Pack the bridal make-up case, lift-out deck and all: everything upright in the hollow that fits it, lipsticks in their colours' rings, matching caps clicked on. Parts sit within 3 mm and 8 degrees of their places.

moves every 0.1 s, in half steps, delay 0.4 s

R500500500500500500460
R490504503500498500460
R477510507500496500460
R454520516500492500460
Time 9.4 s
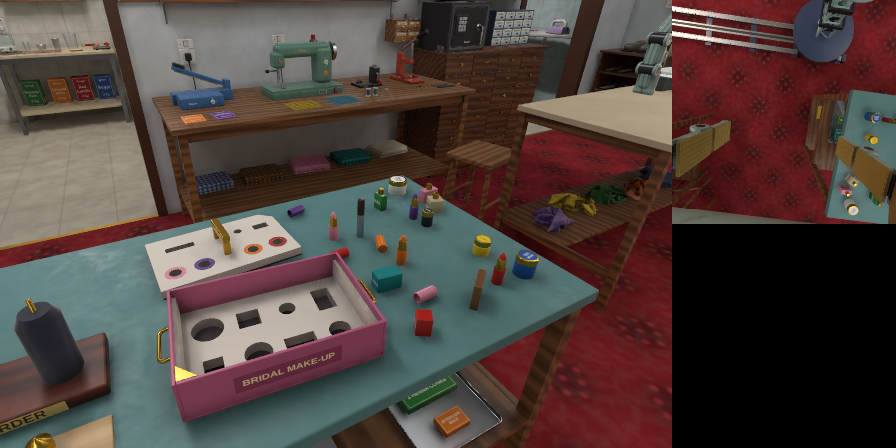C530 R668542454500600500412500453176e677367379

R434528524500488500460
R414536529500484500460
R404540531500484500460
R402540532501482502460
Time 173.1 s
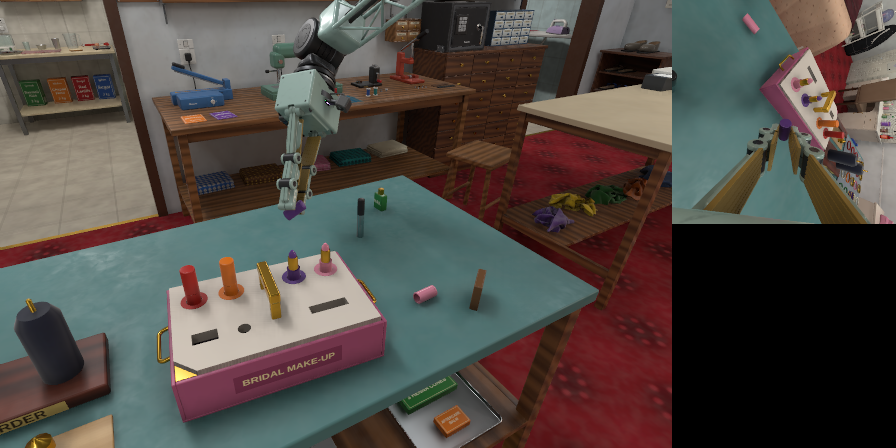C530 R481584413488571430446436445020e570474400

R503486456490518467500
R503484456490516467500
R505484455492516466500
R503486456492516466500
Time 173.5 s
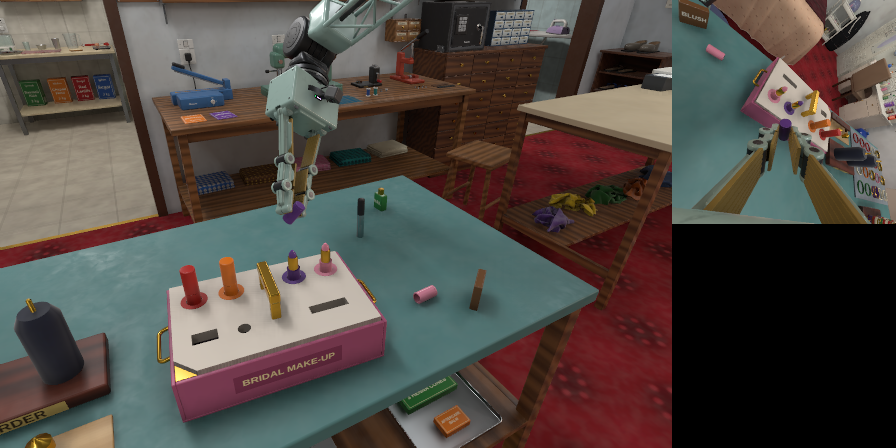C530 R481581405493568427427447457020e567472397

R503486456492516466500
R502488459493516468500
R503490456495516467500
R504494458495514467500
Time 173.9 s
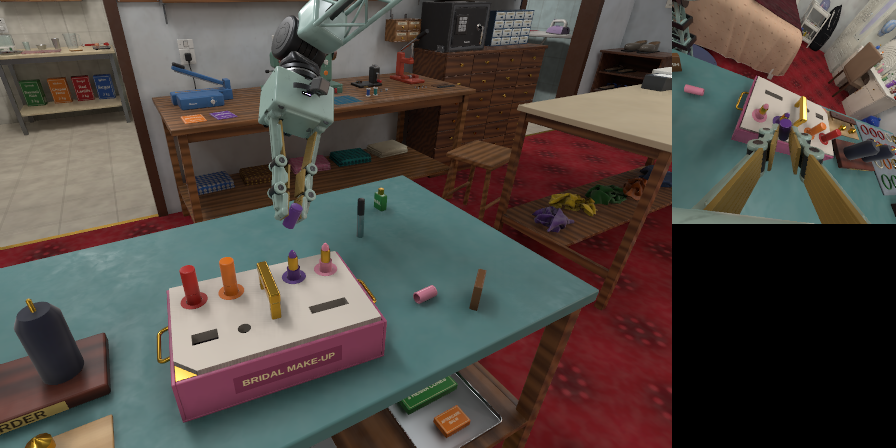C530 R482578395500565424411465470020e564470392

R503500465497512470500
R502508472496510478500
R502514481497506486500
R500518491498504492500
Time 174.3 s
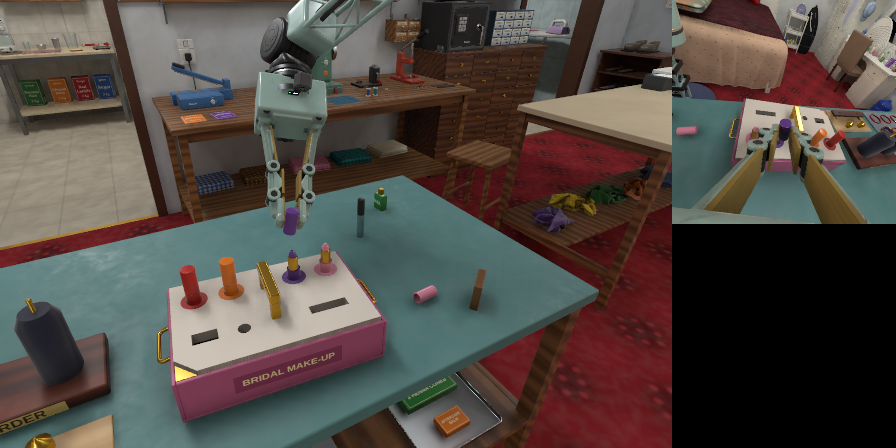C530 R483576386506562421402488483020e561470388

R499514498
R500506500
hold
hold
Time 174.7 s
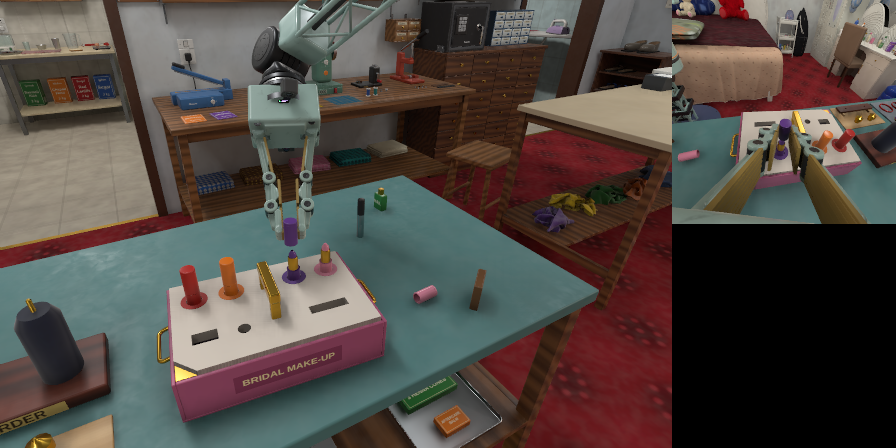C530 R483579382510559420401501488020e559473387

hold
R500502500
R500504500
R500508500497500499500
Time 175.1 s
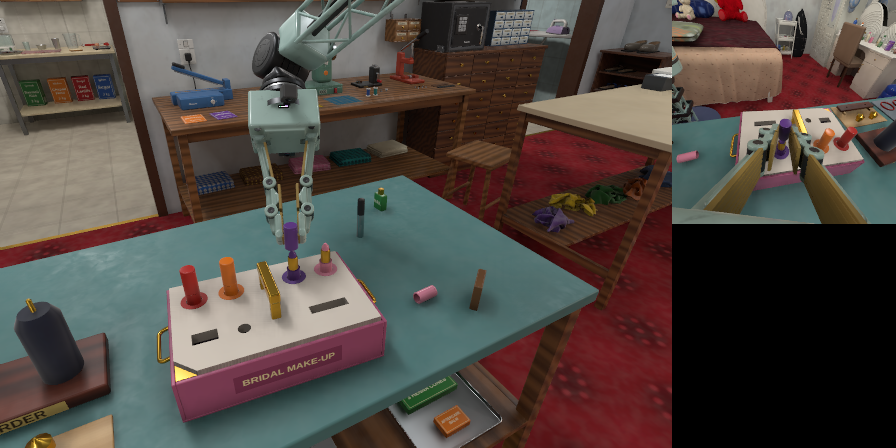C530 R483579382509559420401500489020e559473387

R500510500
R500512500
R500512500
R500512500
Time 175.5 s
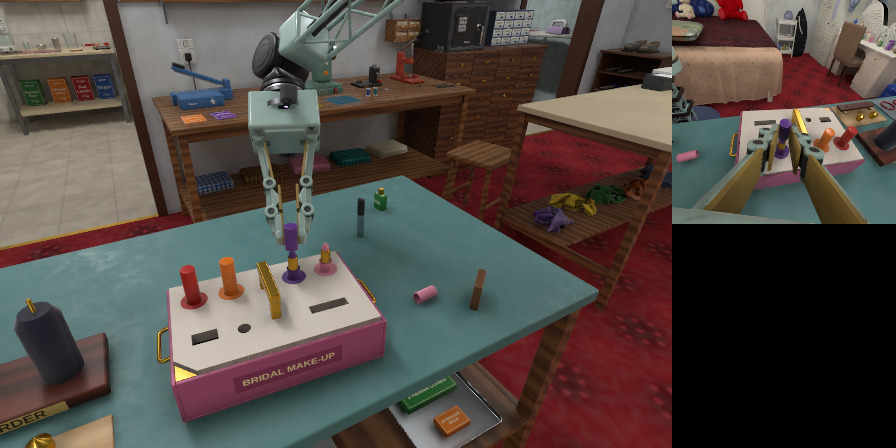C530 R483580382510559420401500488020e559475387

R500512500
R500512500
R500512500
R500512500
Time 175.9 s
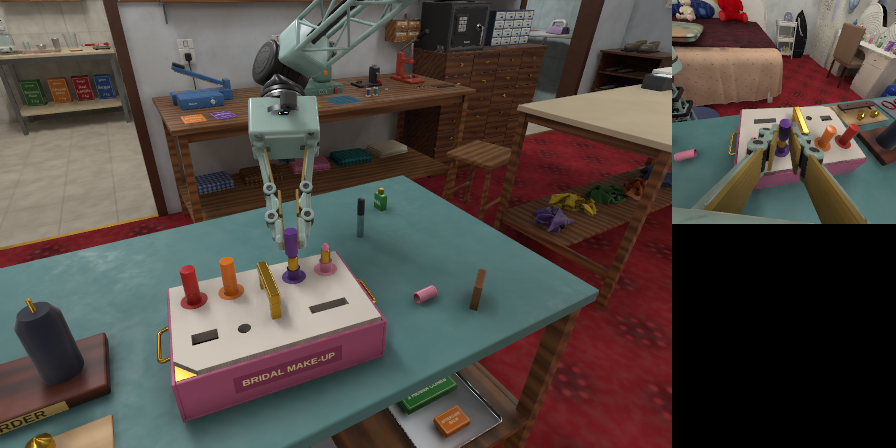C530 R483582382510558419401501488020e558477388

R500510500
R500512500
R500512500
R500512500
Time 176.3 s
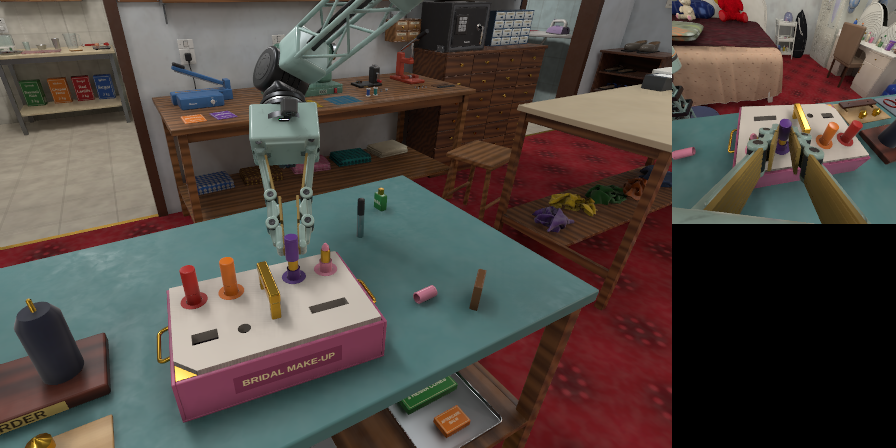C530 R483585382510558419401501488020e558479388

R500512500
R500512500
R500512500
R500512500503500501500
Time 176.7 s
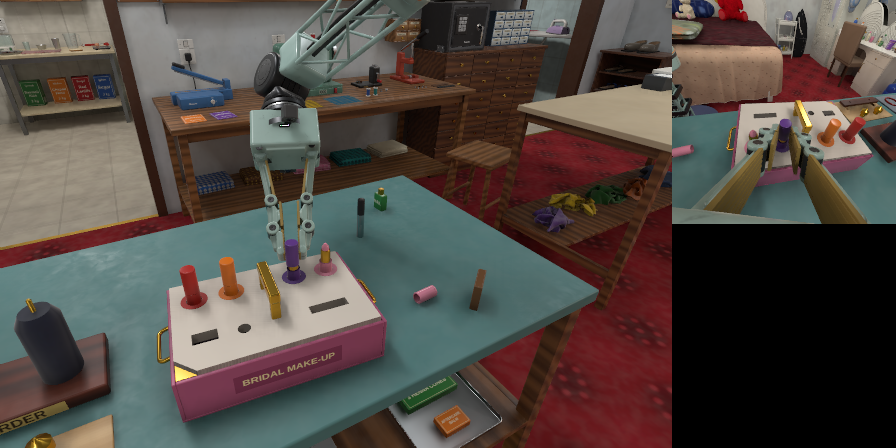C530 R483588382510558419401500488020e558481388

R500516500
hold
R500500500502500499500
hold
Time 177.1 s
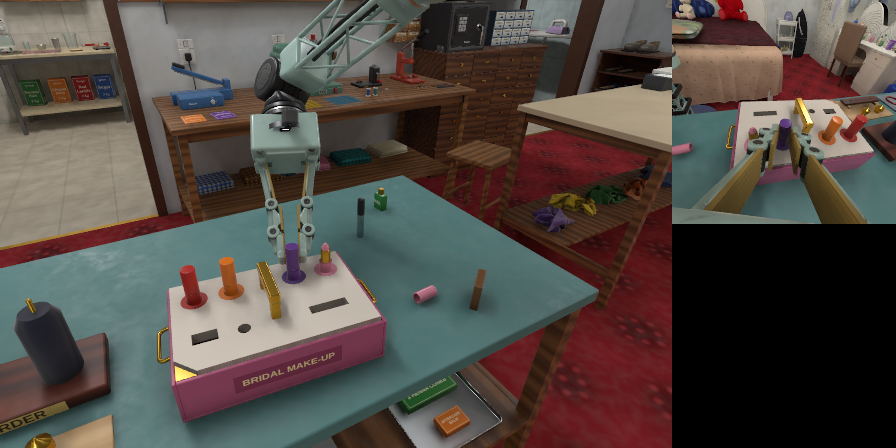C530 R483589382510558419401500488020e558483388

hold
R499502498
hold
hold
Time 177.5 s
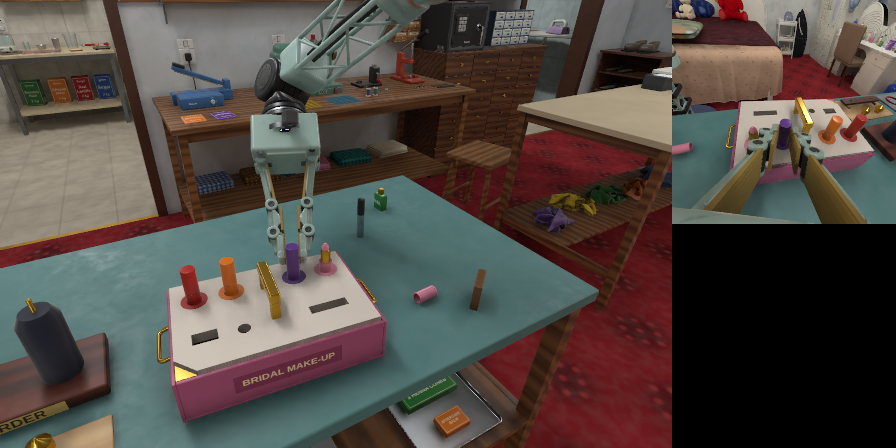C530 R483589382510559419401500488020e558482388

R500500500
hold
hold
hold
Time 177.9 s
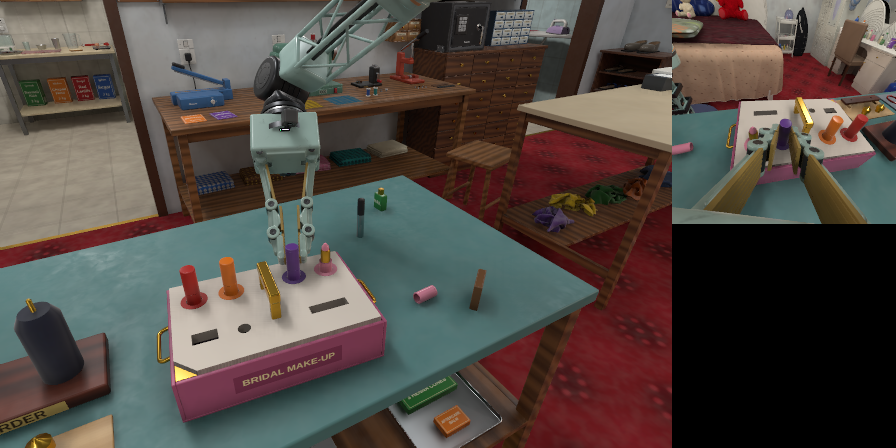C530 R483589382510559420401501488020e558482388

R500500500500500500510
R500500500500500500509
hold
hold
hold
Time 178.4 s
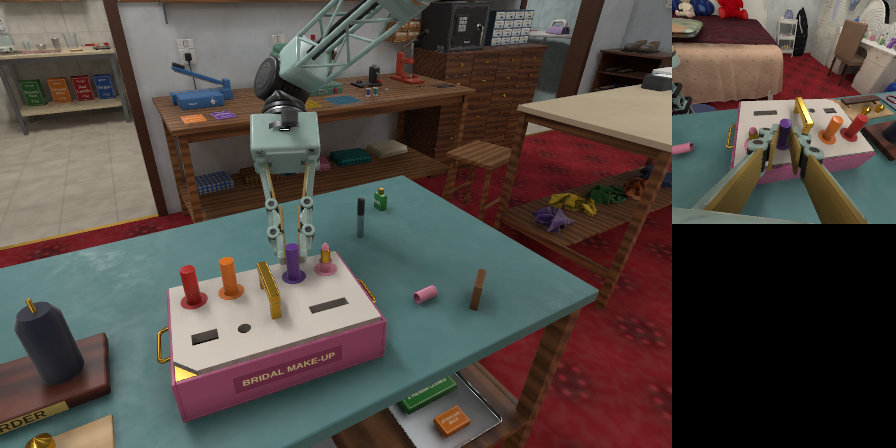C530 R483589382510559420401501488020e558482388

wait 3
R500486500
R500466500
R500440500
R502428499500502500500
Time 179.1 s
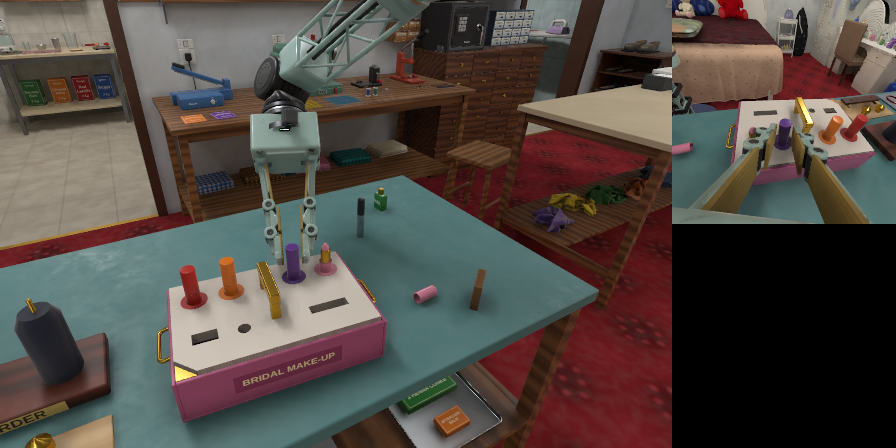C530 R483589382510559420401501488029e558482388

R514434502503508501500
R529452504504516500500
R545476505506524499500
R555496507509528500500
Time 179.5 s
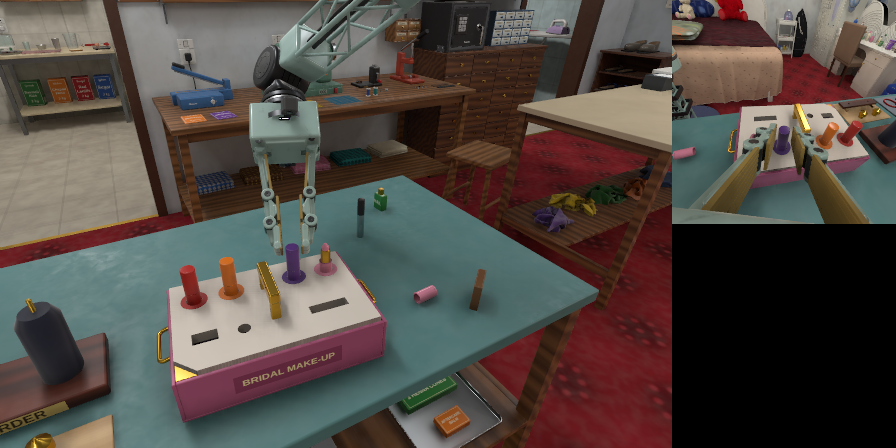C530 R483580382509559420401500489029e559472387

R563508507509532500500
R566514508510536497500
R569520509512536497500
R571524508513536496500
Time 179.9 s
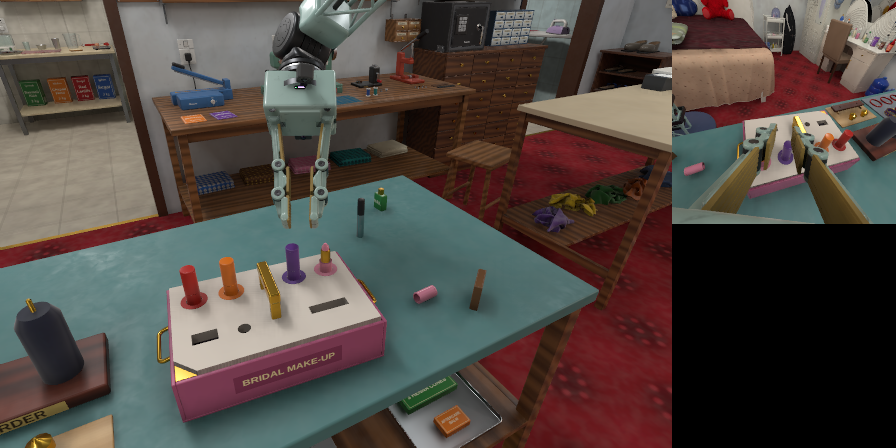C530 R492572382495562422400500506029e569449389

R571526508513536494500
R571528508512536492500
R568528507512534492500
R570528506512534492500
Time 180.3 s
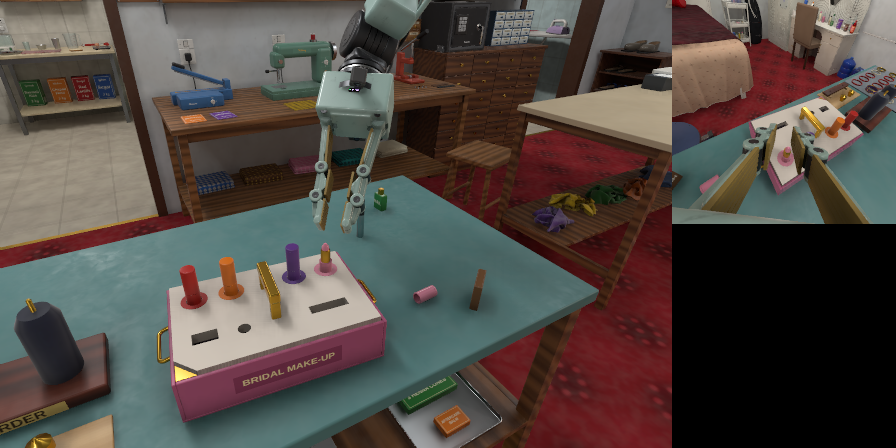C530 R504576383476565428405499530029e582429391

R570530506511534490500
R568534507510536488500
R568544507510536488500
R567552505508534489500
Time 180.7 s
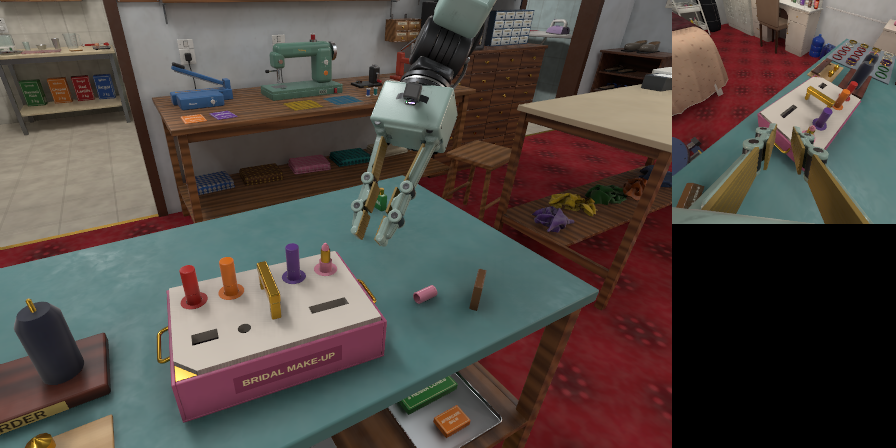C530 R521583385458572444419499559029e593417392

R555558504506528490500
R539560503505520491500
R522552500503510492500
R512538501502504495500
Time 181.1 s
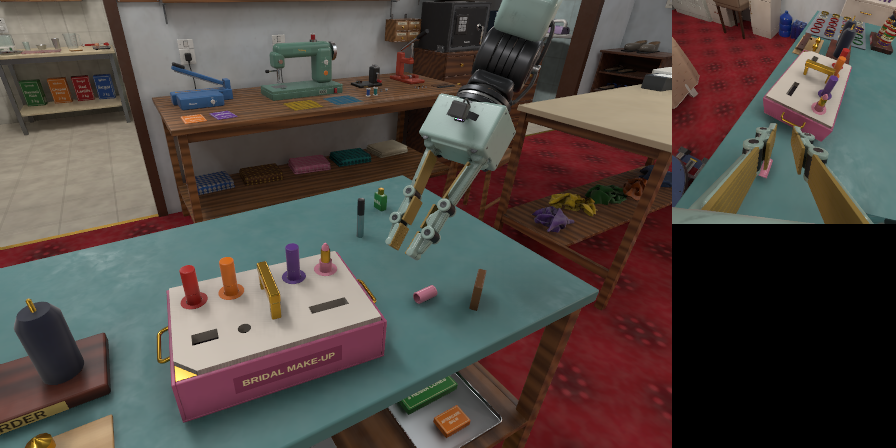C530 R536592386449577461439499579029e600413395

R503518501
R500506500
hold
hold
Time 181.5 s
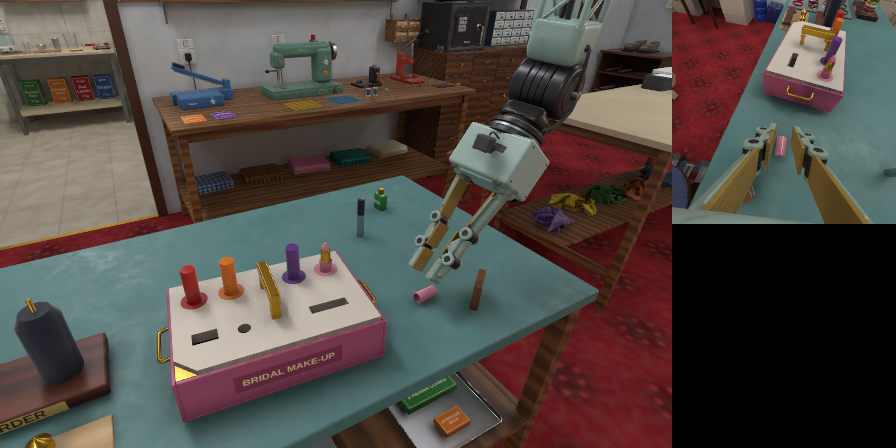C530 R542602387448579468447500585029e599419399

R503510501502500499505
R503522501
R503532501
R501532502
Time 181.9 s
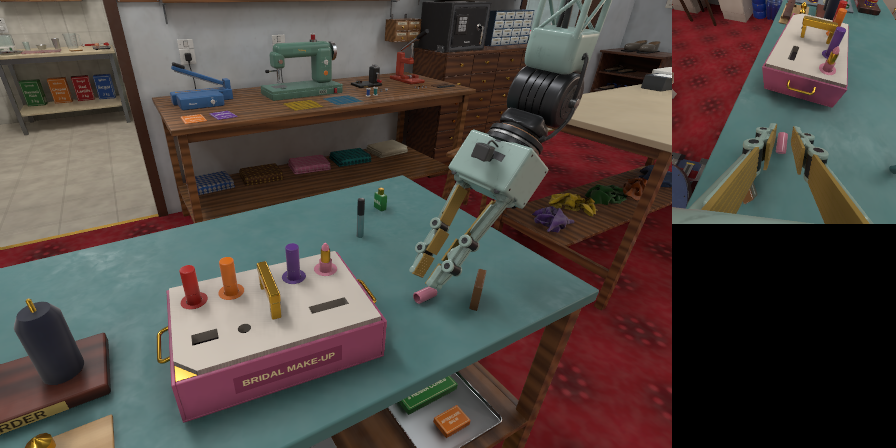C530 R542603387449580468447500585029e598420399

R500526500
R500520500
R500510500
hold
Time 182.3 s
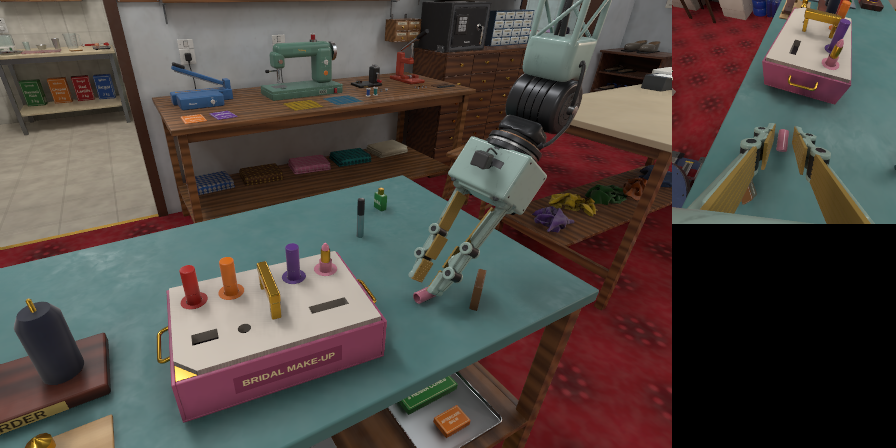C530 R543609387449580468447500585034e596425401

hold
R500500500500500500479
hold
hold
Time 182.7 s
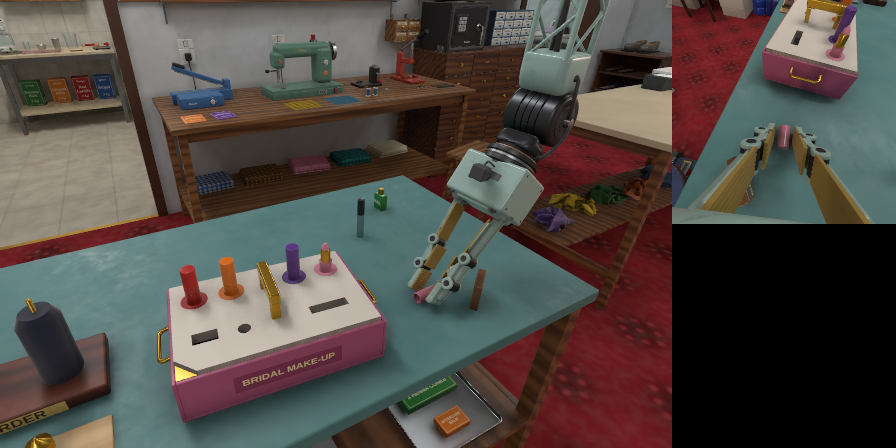C530 R543612387449580468447500585034e595427402

hold
hold
hold
R500496500
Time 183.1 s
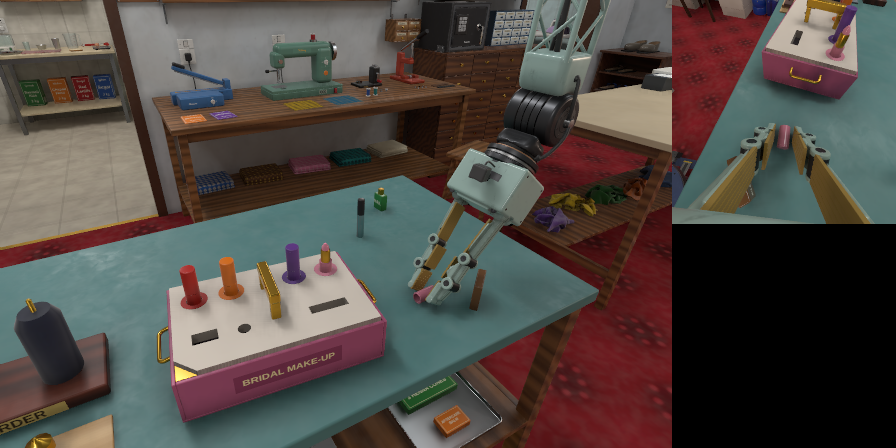C530 R543612387449580468447500585020e595427402

R498482501501498502491
R497464499504494503500
R493454499508484507500
R486454498511474514500
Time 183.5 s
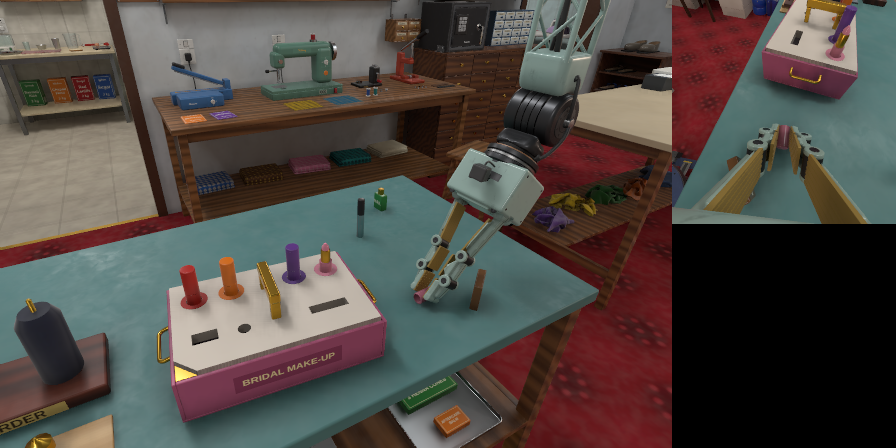C530 R543612387449580468447500585020e595427402

R482464500514466520500
R481472498517464521500
R480480501518464523500
R480484501518466523500
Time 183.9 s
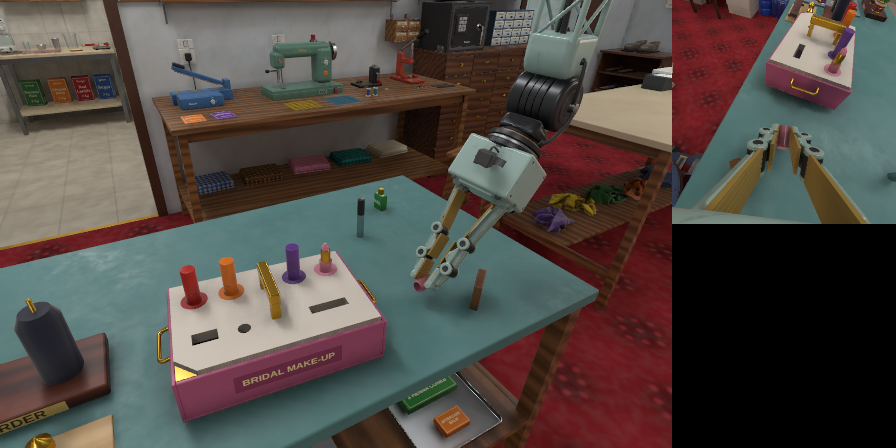C530 R541603387448579468438491578020e598420399

R480486501516466523500
R479486499518464523500
R480486501518466523500
R482486500518466523500
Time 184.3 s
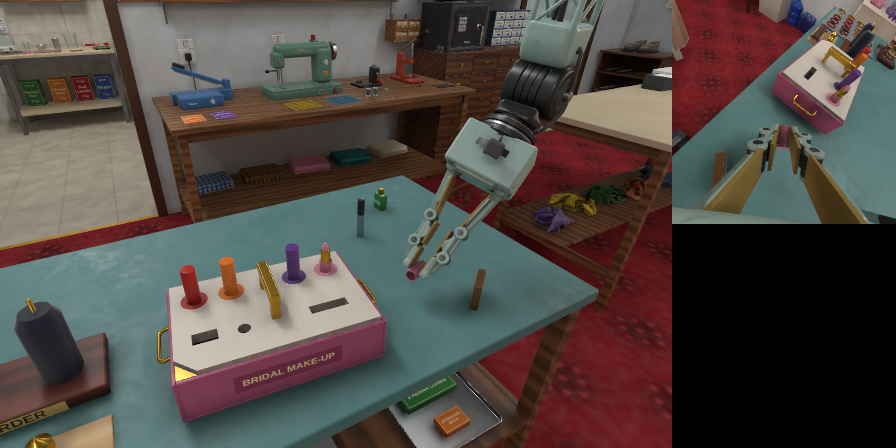C530 R537598387445576464423471556020e599419398

R482486500519466524500
R480488501519466524500
R480488501518466523500
R481486498518466523500
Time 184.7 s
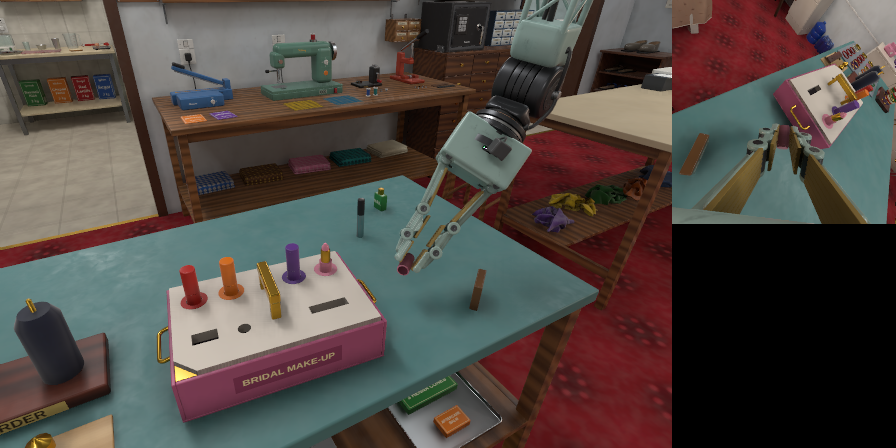C530 R532594387443571459418449525020e598420399

R479484499519466524500
R480486501519468524500
R480488501519468524500
R482486500519468524500
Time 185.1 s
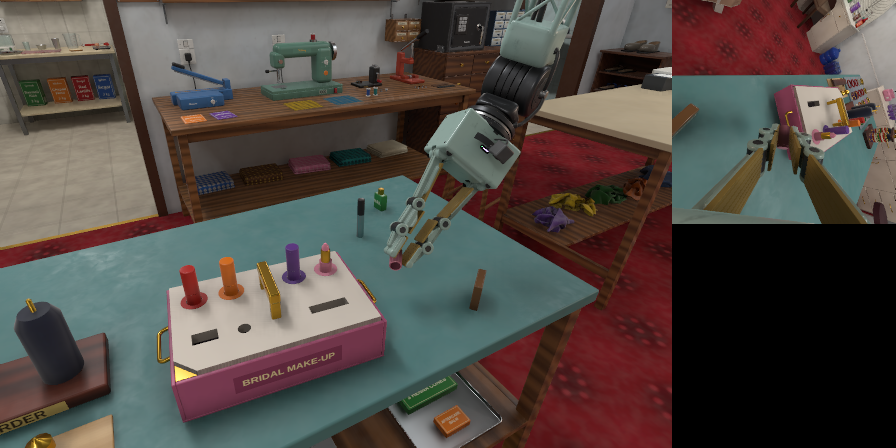C530 R528592387443568454423436499020e598421399

R479486499519468524500
R479486499519466524500
R479486499519466524500
R480486501519468524500
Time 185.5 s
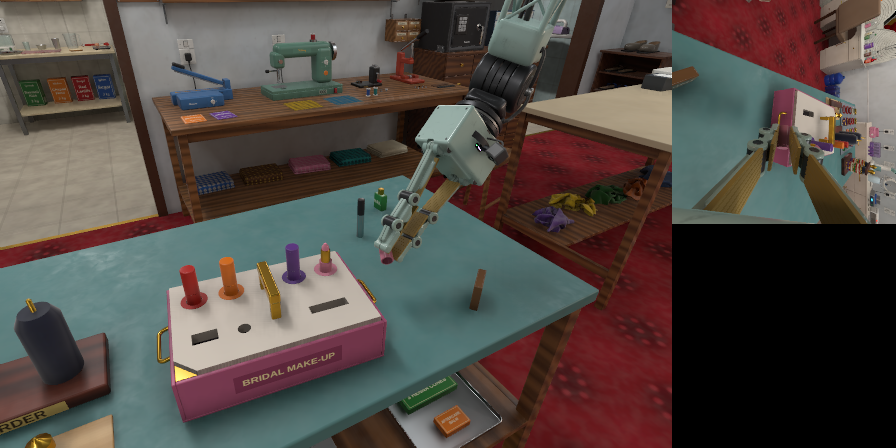C530 R524589387443565450440426471020e597422399

R482486500517468525500
R481486498517468525500
R479488499518468527500
R479488499518468527500
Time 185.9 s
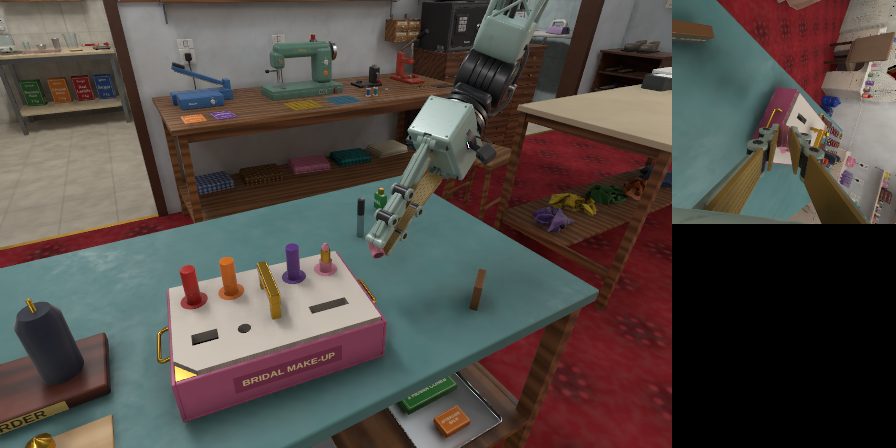C530 R519585387446563444467423445020e595423399

R480486501517468525500
R482484500517468525500
R480486501518468527500
R479488499518468527500
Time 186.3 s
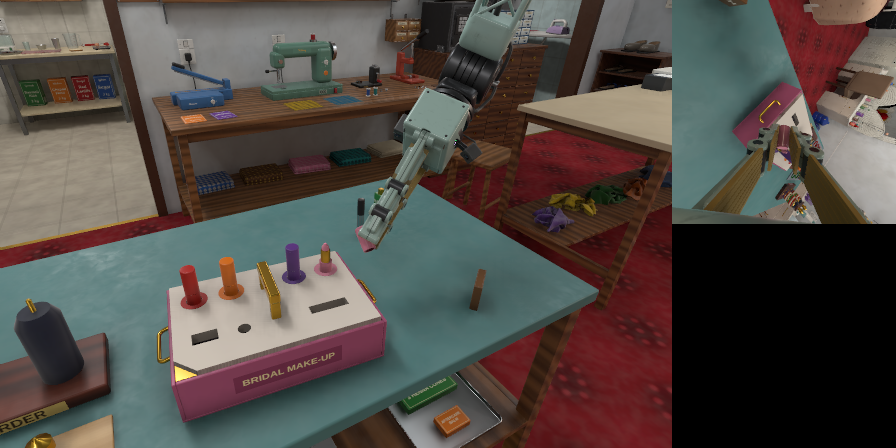C530 R515583386449561439498428430020e593425398

R479486499515468526500
R479484499515468526500
R480486501516468528500
R480486501516468528500
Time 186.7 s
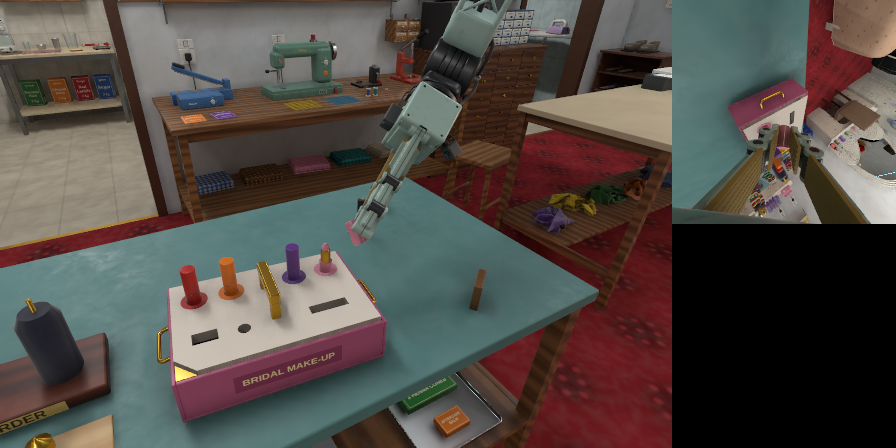C530 R511580386452560436525439425020e591426398

R480488501515468526500
R479488499515468526500
R479488499515468526500
R479488499514468529500
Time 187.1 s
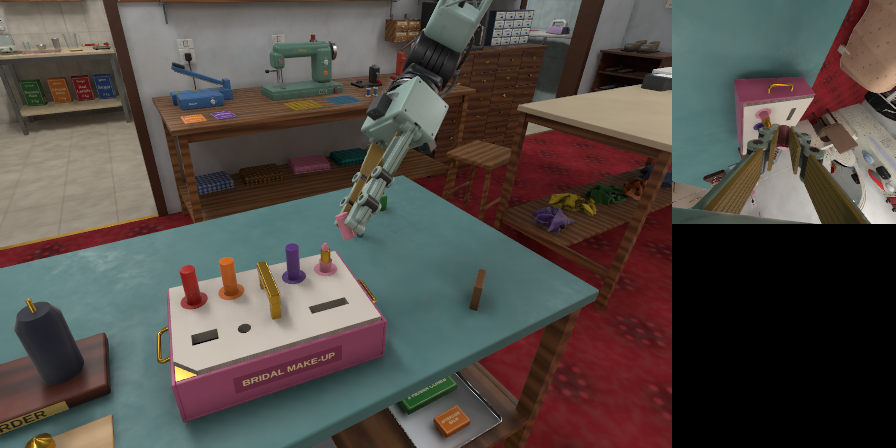C530 R507576386458559431558459429020e588428396

R479492499513468527500
R482496500512470525500
R484506499511474523500
R487518500510478520500
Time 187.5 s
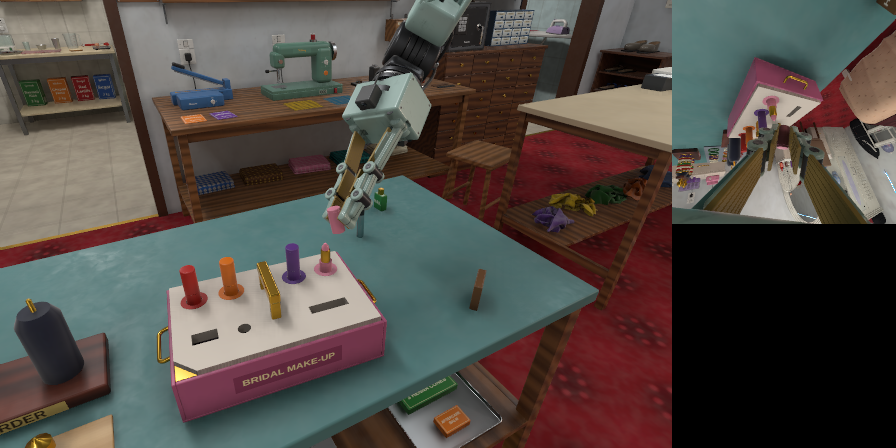C530 R503574386463560429578478441020e585431395

R488528499504486513500
R494528501502492508500
hold
R500504500
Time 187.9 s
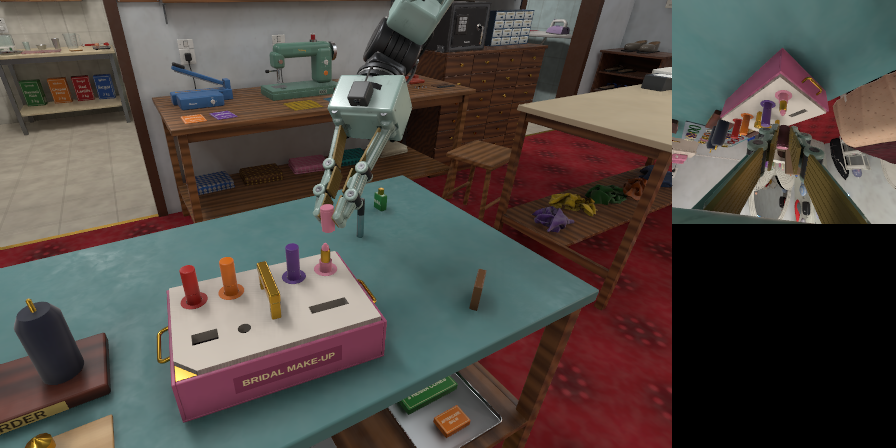C530 R499575386468560427591497458020e581435394

hold
R500500500502500499500
hold
R500502500
